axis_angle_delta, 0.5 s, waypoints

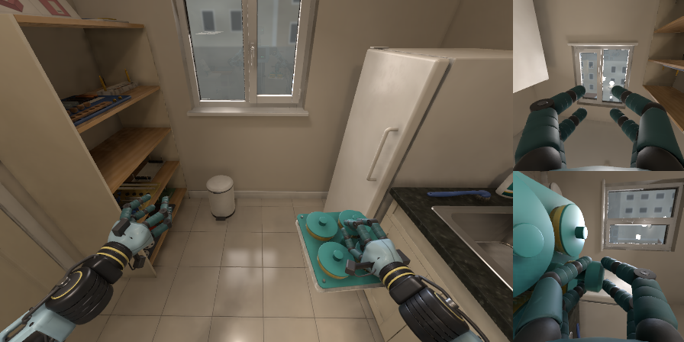R 496 -258 689, 98 16 -14, 14 3 99, 11, tips 19 -16 131, 19 11 130, -19 11 129, -19 -18 131. L 521 259 742, 98 -17 -1, 17 98 0, 34, tips 19 25 131, 19 -25 131, -19 -25 131, -19 25 131. Base. Head 0 34. Camera 148 -1 1111, 82 0 -57, 0 -100 0

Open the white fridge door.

right position: -0.5 0.0 0.5; rotation: 0.16 -0.99 0.00 0.5; gripper: 0.0; thumb: -0.1 2.9 -1.5; index: 0.0 -3.5 -2.5; middle: 0.0 -3.4 -2.5; ring: 0.0 4.1 -2.7
left position: -0.5 0.0 0.2; rotation: -0.30 -0.96 -0.01 0.3; thumb: 0.0 0.0 0.0; index: 0.0 -0.1 0.0; middle: 0.0 -0.1 0.0; ring: 0.0 -0.1 0.0
base: 5.4 0.1 -0.2
